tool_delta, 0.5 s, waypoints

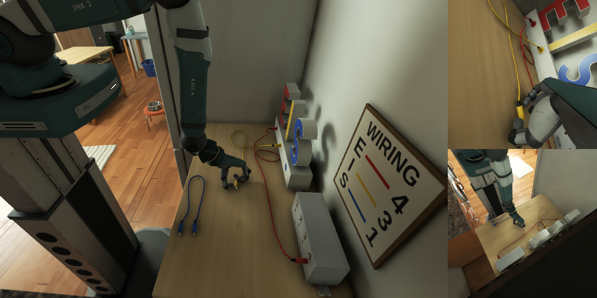R 33 541 481, 16 93 -32, 89 0 45, 17, tips 17 24 106, 17 70 108, 6 44 74. Base. Camera 541, -2 62 79, 100 3 0

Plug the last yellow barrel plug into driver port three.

R502500501500500500495t501505500i500495500m500500500 B500500500
